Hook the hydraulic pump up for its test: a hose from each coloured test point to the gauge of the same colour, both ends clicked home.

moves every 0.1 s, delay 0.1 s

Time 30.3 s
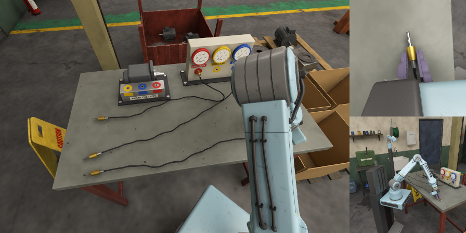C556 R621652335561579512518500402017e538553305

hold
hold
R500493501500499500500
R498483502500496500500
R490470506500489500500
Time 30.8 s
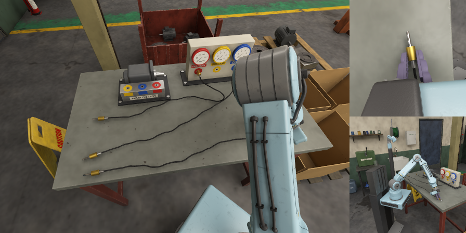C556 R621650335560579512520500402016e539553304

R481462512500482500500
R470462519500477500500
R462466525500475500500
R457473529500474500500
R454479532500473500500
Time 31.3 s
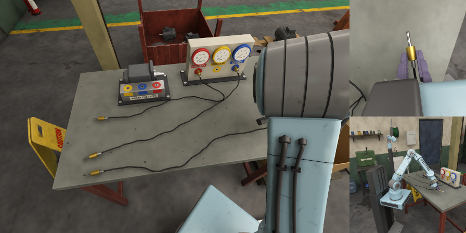C556 R609633343553579531551500414016e537537288

R453485534500473500500
R453489535500473500500
R454493535500474501500
R454495536501474501500
R455498538501473501500
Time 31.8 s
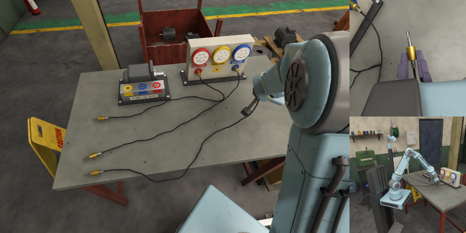C556 R583625361532579552586499449016e542530280

R456500539500473501500
R459502540500473501500
R460505542500474500500e533518524
R467507542500477501500e530524528
R473509540500481501500e527527529
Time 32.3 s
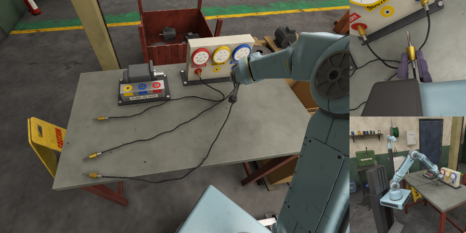C556 R558626385501579561600499500016e558535287

R484508531501489501500
R492507520500496501500
R497504511
R500503506500500500500
hold
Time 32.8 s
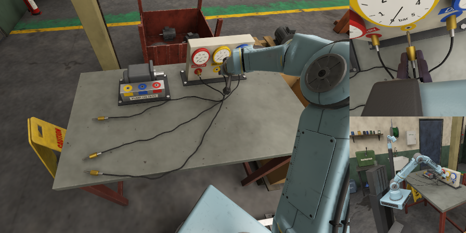C556 R552629397491579561599500515016e565545298

hold
hold
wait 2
R500505500
R500511500
R500516501
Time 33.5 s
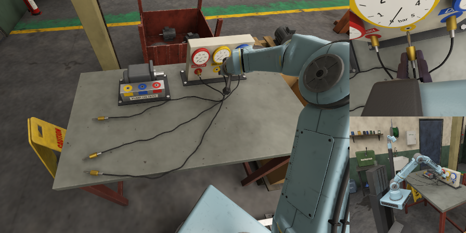C556 R552630398491579561599500515016e565545299

R500517502
R499514506
R498510508
R498505510
R499502510
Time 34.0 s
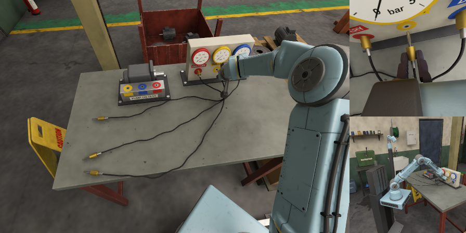C556 R551637399491579561599500515016e564550303

R499500509
R498500507
R499500505
hold
hold
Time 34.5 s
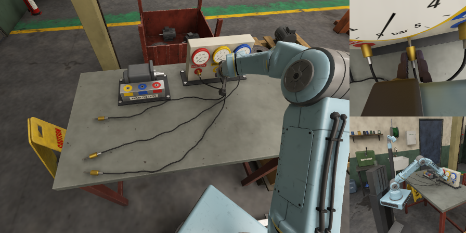C556 R550638404491579561599500515016e564553305

hold
R500500505
R499501510
R498501514
R498500517
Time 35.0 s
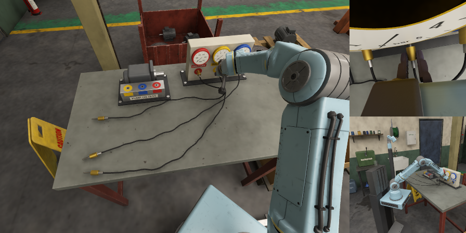C556 R550638407491579561599500515016e564554307

R498500518
R498500518
R499500513
hold
hold
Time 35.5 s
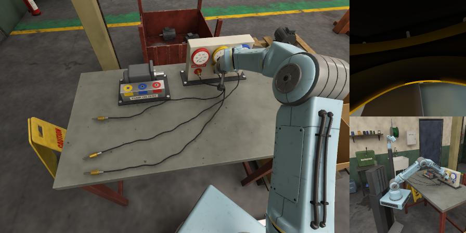C556 R550638410491580559599500514016e563558310

R500501506
R501501500
R501501498
hold
hold
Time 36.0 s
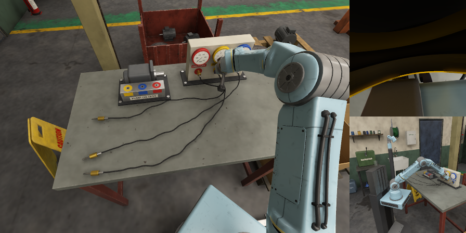C556 R550638409491579561599500515016e564557309

R500500500
hold
hold
hold
R500500500500500500510
R500500500500500500507
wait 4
R501499499
R500496495
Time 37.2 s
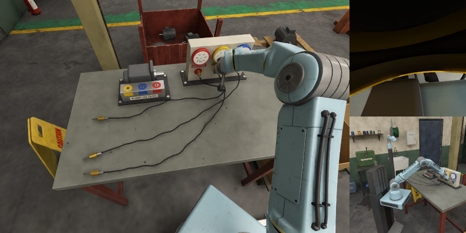C556 R550638409491579561599500515024e564557309

R500490490
R500481479500496500500
R501474468500490500500
R505471460500483500500
R506473457500478500509e547479464
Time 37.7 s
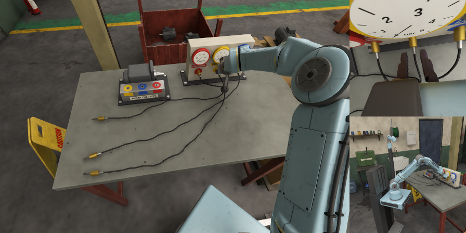C556 R550630401487579560598500521024e568548301

R508475455500476501500e545483464
R507478455500476501500e544488465
R507483464500481501500
R506489475500487501500
R503494486500492500500
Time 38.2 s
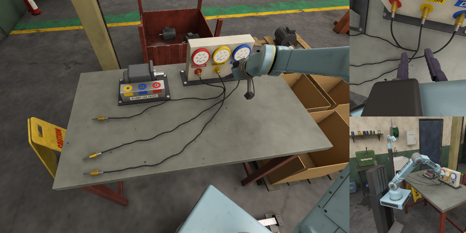C556 R553619380467579552584500554033e591540283

hold
hold
hold
hold
B499501505
B496504516
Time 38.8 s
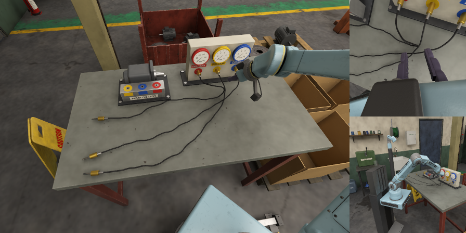C556 R555617375462579548578500562033e594540280

R499500500 B491508532
B487512547
B485515558
B484517566
B484519569
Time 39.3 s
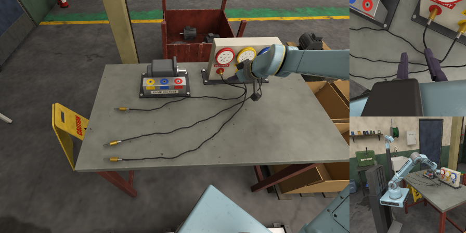C556 R555617375462579548578500562033e594540280

B485520570
B487520566
B490517556
B493513544
B496509529
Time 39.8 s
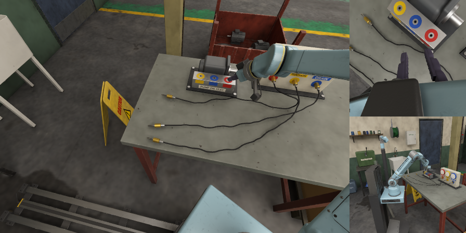C556 R555617375462579548578500562033e592540281

B498504513
hold
hold
hold
hold
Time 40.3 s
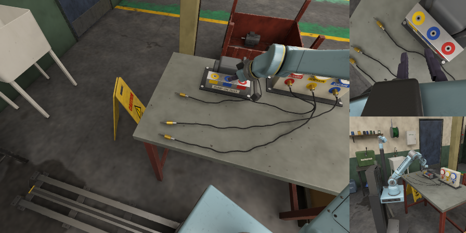C556 R555617375462579548578500562033e594540280

R493500501500498500500
R484501502500495500500
R468505503500490500500
R455509505500485500500
R447514506500481500500
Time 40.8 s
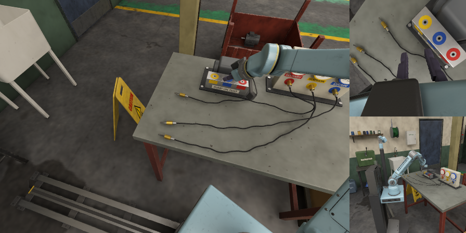C556 R547618375458579545573500568033e593542284

R445520506500480500500
R447526506500480501500
R449531506500480501500
R458535505500481500500
R468535503500484500500
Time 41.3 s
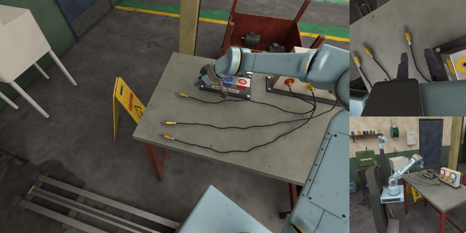C556 R519630379445579527544500590033e587557302

R483527502500491500500
R492519501501496500500
R498510500
R500505500
hold
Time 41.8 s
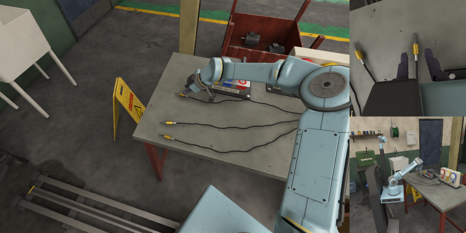C556 R509643380441579518528500596033e583569311

R500500500
hold
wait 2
R499505501499502500500
R499511502499504500500
R498518504500505500500
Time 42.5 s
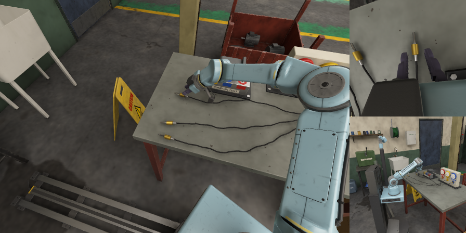C556 R509645380442579518530500595033e583569312

R498520504500505500500
R498517503
R499512502500501500500
R500506501
hold
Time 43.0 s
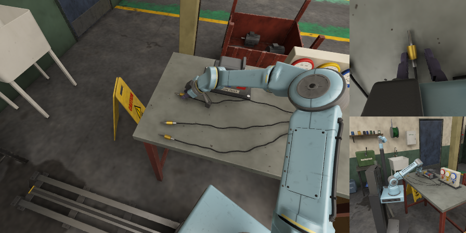C556 R509653382443579522536500593033e581573314

hold
R500500500500500500467
hold
hold
hold
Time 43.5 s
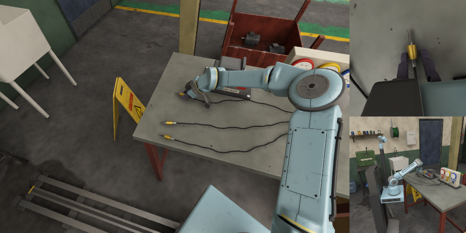C556 R508653382443579522536500593020e581573314

hold
hold
hold
hold
R501493500499499499500
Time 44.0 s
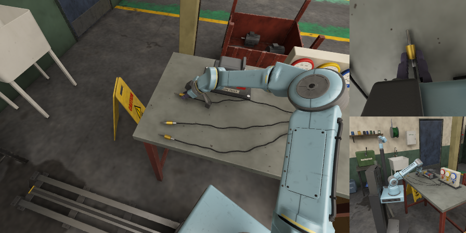C556 R508653382443579522536500593016e581573314

R501485500499498496500
R503476500497495490500
R506471499495492484500
R511467500494489480500
R516465500494488477500
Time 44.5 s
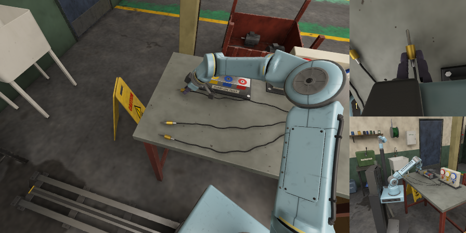C556 R511642381456589512527500596016e574566312

R521468500495488476500
R525471500497488476500
R529474500498488476500
R532477501498488476500
R534480501499488476500
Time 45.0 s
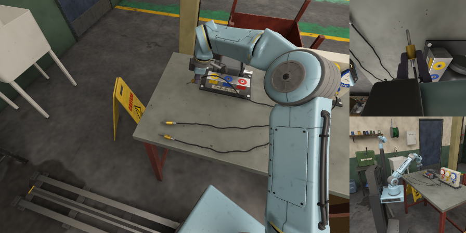C556 R524626381496600501506499600016e558557309

R536484501500488475500
R538487502502488475500
R539490502502488476500
R540493502503488476500
R539495503505488476500
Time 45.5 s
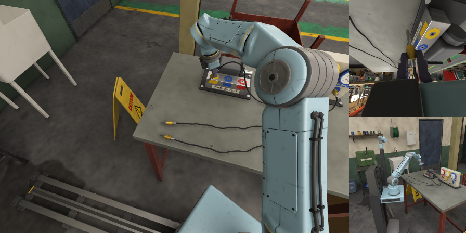C556 R541619382535594505486500599016e550552305

R539498504506488476500
R538500504506488477500
R538503505507489479500
R535506505507491482500
R527508505504494489500
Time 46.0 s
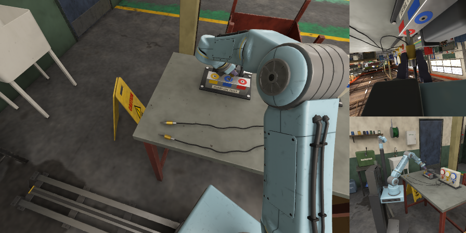C556 R564618384569567527464500593016e548547301

R518507505502497495500
R510504503
R505503501
hold
hold
